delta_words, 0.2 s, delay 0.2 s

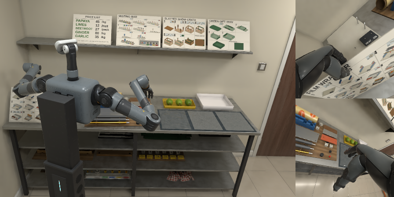R 23 784 1613, 0 100 0, 35 0 93, 96, tips 17 -13 122, 29 106 123, 6 107 125, -18 107 121. L -934 881 1894, 1 94 -34, 4 -34 -94, 11, tips 17 -31 123, 24 -58 125, 6 -58 125, -13 -57 121. Base. Camera 1131, 2 43 90, 100 -6 0

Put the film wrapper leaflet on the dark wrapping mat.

Rt500500500r500500500 L right 0 close 11t499493500i499507500m500506500r500505500 B500500500
